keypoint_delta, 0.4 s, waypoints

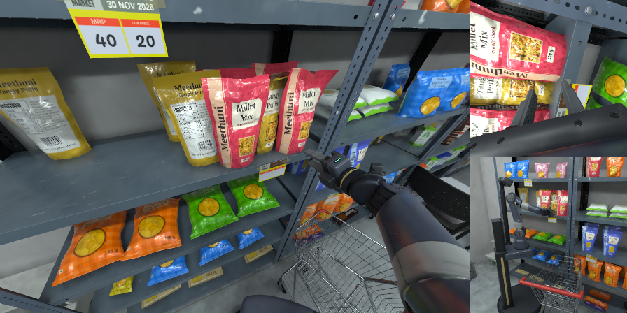R 247 314 399, -33 20 92, 49 87 -1, 42. Base. Head 13 38. Camera 1613, 0 61 79, 100 0 0

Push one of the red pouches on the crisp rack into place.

R533510535565485519520487508 B500500500 E499500
